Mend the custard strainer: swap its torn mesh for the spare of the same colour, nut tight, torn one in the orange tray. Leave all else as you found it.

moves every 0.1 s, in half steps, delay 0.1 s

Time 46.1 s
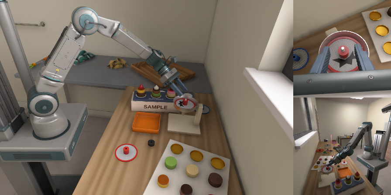C533 R553617445567561458446501416046e444536442

R523540483
R520544485
R513540490
R505530498
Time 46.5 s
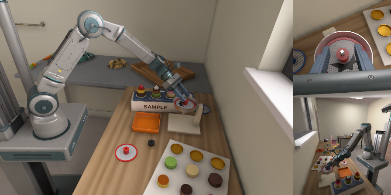C533 R557625442567561458446500416046e449540443

R500516500
hold
hold
R500500500498500501460
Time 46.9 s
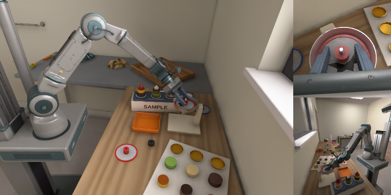C533 R558629442567561458446500416046e451542444

R500500500498500501460
R500500500500500500463
hold
hold
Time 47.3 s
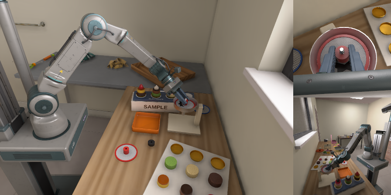C533 R558629442567561458446500416023e451542444

hold
R500482500
R500466500
R500452500
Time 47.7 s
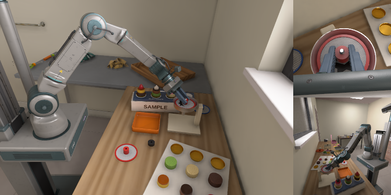C533 R558628442567561458446500416023e451541444

R496452502
R483448501500496500500
R464452498500492500500
R434470498500488500500
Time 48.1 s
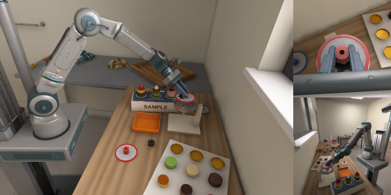C533 R556616442567561459448500415023e446537441

R411492497500488500500
R399504498501490502500
R398506497501490502500
R400516496501488502500
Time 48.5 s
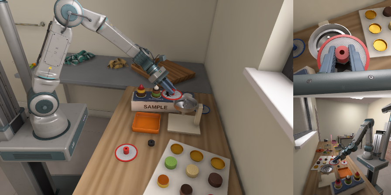C533 R537614441571561465456500410023e432528436

R403528497500488500500
R414548498498486501500
R428566501499484503500
R445582500501486502500
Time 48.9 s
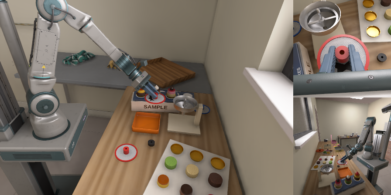C533 R518622441574561472465500406023e420523431

R461592500500486500500
R476596500500486500500
R487594499501488502500
R494574501501492502500
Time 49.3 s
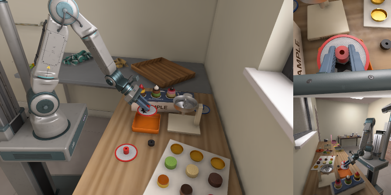C533 R511641441576561480475500403023e427526435

R498552501500494500500
R498526501
R500508500
hold
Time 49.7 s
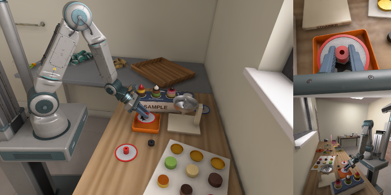C533 R510651441577562483479500402023e438532440

hold
R502514499e512510512
R504530498e526522519
R504540500
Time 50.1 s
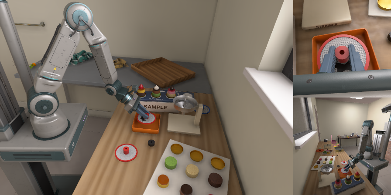C533 R510651441577562483478500402023e439532440

R502538499
R499534498
R500528500
R500518500
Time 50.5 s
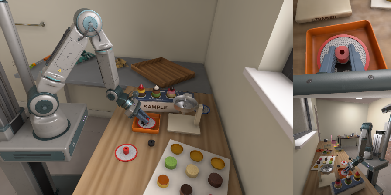C533 R511660441577562483479500402023e446538444

hold
hold
hold
R500500500501500502523
hold
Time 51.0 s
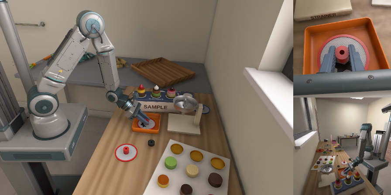C533 R511662441577561483479500402023e448540445

hold
hold
R500496500
R500480500
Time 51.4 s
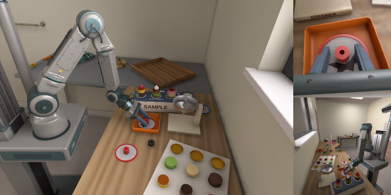C533 R511662441577562483479500402046e448540445

R499460498500502500500
R494446487499514498500
R489448474499528498500
R477466458500536500500
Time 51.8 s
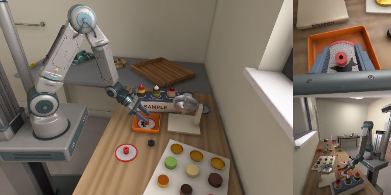C533 R510653439576561478472500404046e441535442

R467482440500538500500
R461490430498538501500
R460494428498538501500
R460494428500538500500
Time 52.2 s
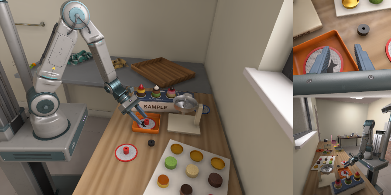C533 R504649429568561461450500413046e435531441

R459494426500540500500
R458492429500540500500
R459492431500538500500
R459494431498538501500
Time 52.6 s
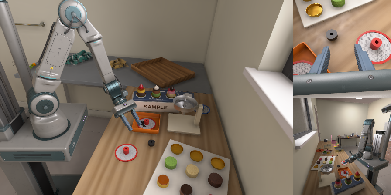C533 R495648412553562441425500433046e434530439

R459496431498538501500
R461502441500538500500
R467510449500536500500
R479518468500528500500
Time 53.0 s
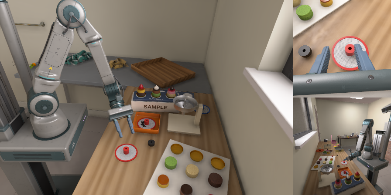C533 R486648398535562429410500456046e434529436

R490522487500520500500
R496516495498512501500
hold
R500502500500500500500
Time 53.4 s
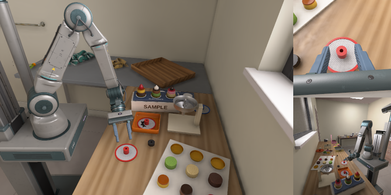C533 R484651395525561425405500468046e440532437

hold
hold
R505510491
R509524481
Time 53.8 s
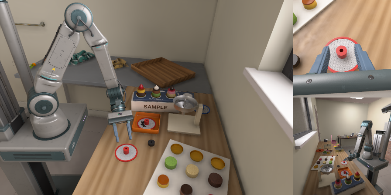C533 R484651395525561425405500468046e440532438

R513538475e540530517
R512544477
R507540486
R501532493
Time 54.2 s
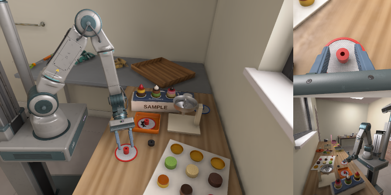C533 R486660390525561425405500468046e448538440

R499516498
hold
R500500500
R500500500500500500460
R500500500500500500460
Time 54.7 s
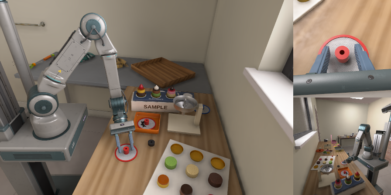C533 R487663390525561425405500468046e452541442

R500500500500500500460
hold
hold
hold
R500500500500500500475
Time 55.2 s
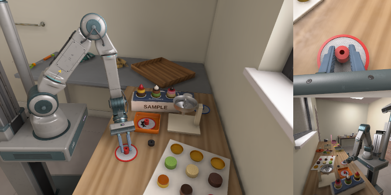C533 R487663390525561425405500468024e452542442

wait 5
R500478500500498500500
R501454502500496500500
R503428501502490499500
R511412506500486500500
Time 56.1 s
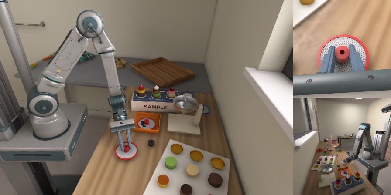C533 R487658390526561426406500467024e447538440

R530408519500482500500
R550418535500480500500
R568434546500480500500
R576446554500482500500
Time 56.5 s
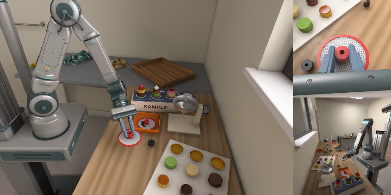C533 R491642393534562429410500457024e430526431

R582454558499482498500
R583458560499482498500
R583462560500482500500
R584462557500482500500
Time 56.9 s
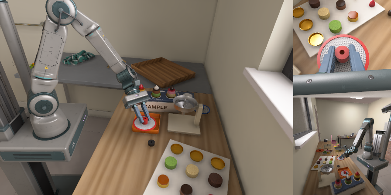C533 R509629406544562435417500444024e429526432

R584460557499482498500
R582460558499482498500
R583460560502482499500
R583462560502482499500
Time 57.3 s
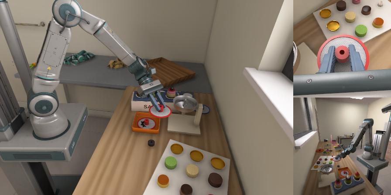C533 R527621418552561440425500434024e432528434

R583462560500482500500
R581462561499482498500
R583460560499482498500
R580468557500482500500
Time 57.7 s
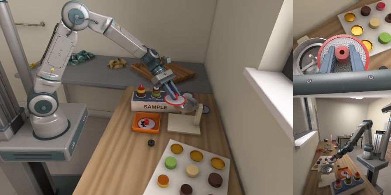C533 R544613431559562448434500425024e439531436

R562504547500482500500
R542538532501482497500
R520546515501486497500
R506536504
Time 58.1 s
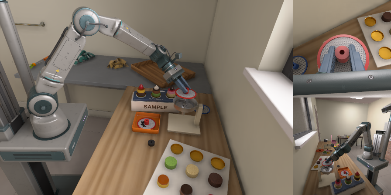C533 R557613441565562456444500417024e446537439

R498520501
hold
hold
hold
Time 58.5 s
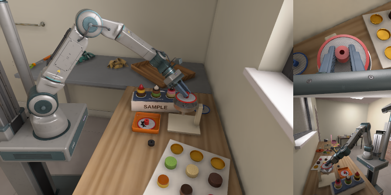C533 R558618442567561458446500416024e448538440

hold
R499512498
R499522498
R500518500
R500506500
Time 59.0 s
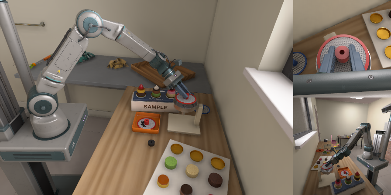C533 R558619442567561458446500416024e448539441

hold
hold
R500510500
R500518500
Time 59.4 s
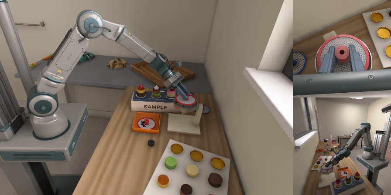C533 R558621442567561458446500416024e449539441

R500514500
hold
hold
R500500500
hold
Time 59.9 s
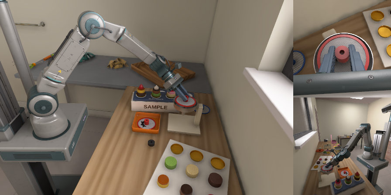C533 R558623442567561458446500416024e449540442

R500506500
R500516500
R500524500
R500526500
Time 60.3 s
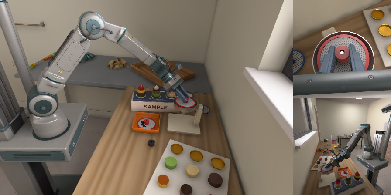C533 R558626442567561458446500416024e450540442

R499520498
hold
hold
hold
R500502500500500500522
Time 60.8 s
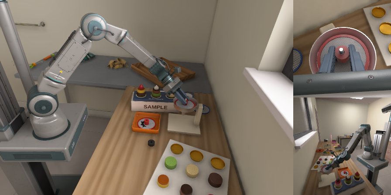C533 R558629442567561457446500416024e451542443

hold
hold
R500498500502500499500
R500496500
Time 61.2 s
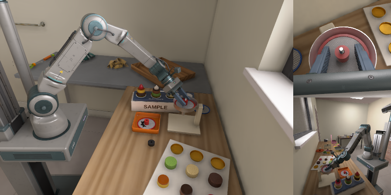C533 R558629442566561457446500416046e451542443

R502478499
R499454498501500502506
R493432494507500510500
R481428487512502519500
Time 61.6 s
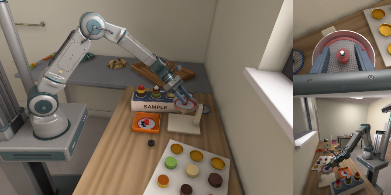C533 R558626442567562458446500416046e450540442

R458458464518502525500
R433500442518502527500
R422526427518500527500
R420534426518500527500
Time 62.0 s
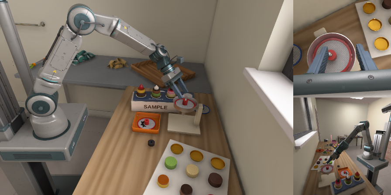C533 R550616435555576465445500416052e443532430

R420536428518502527500
R421536430518502527500
R422544432518502527500
R424554435517502530500
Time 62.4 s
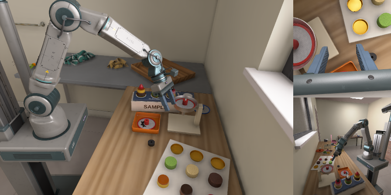C533 R535622421541588474445501417052e436527418

R432568445519502533500
R442582453521502532500
R457594466522502530500
R468598481519502529500
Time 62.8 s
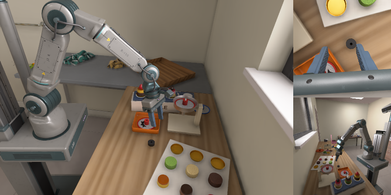C533 R518637407518598488444500417052e438528408

R482582493514502522500
R493558499509500516500
R498528501
hold
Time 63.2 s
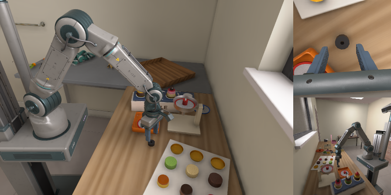C533 R514654405501600499443500418052e449536400

R498500501500500500500
hold
R500502500500500500496
R500512500e507504506
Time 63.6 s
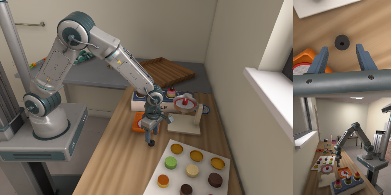C533 R514656405500600500443500418052e450537400

R499524498e515510504
R500534500e520514500
R500538500e521518497
R500534500e519516498
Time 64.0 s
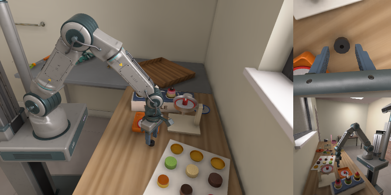C533 R514660405500600500443500418048e453539400

R500524500500498500500e514512498
R500512500e508506499
Re503502501
hold
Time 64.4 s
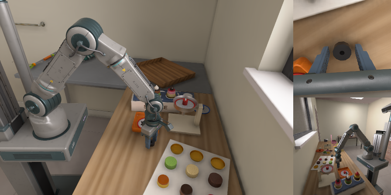C533 R514666405500600500444500417048e456541400

R500498500500500500460
R500500500500500500460
R500500500500500500468
hold
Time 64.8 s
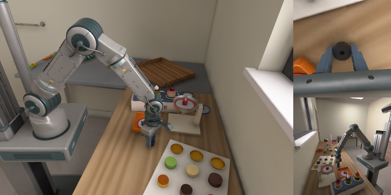C533 R514666405500600500444500417032e456541400

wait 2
R500480500500498500500
R500456500500496500500
R500428500500490500500
R502410499500484500500
